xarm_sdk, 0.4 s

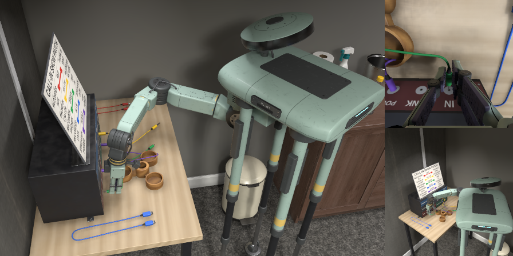R 357 558 55, 8 13 -99, -87 50 -1, 11. Base. Camera -558 1023 1154, 57 -54 -62, -67 -74 3
arm.set_servo_cartesian([357.1, 557.7, 54.8, -179.7, 8.9, -120.0])
arm.set_gripper_position(76)
base.move(0.0, 0.0, 0.0)

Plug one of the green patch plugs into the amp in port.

arm.set_servo_cartesian([362.7, 567.7, 54.6, -179.7, 9.0, -120.0])
arm.set_gripper_position(0)
base.move(0.0, -0.1, 0.0)
